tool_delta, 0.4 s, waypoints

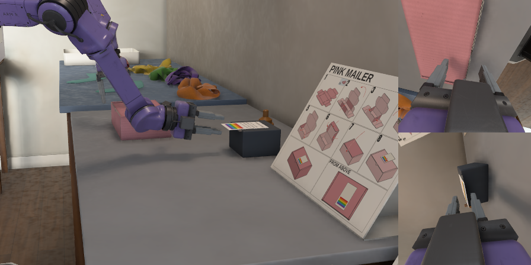R 53 317 1368, 95 17 25, -16 99 -4, 30. L -264 293 1641, 13 99 4, -96 14 -25, 75. Base. Camera 401, 0 24 97, 100 -1 0

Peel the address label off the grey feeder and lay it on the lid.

R499500527499501500500 L500500500 B500500500
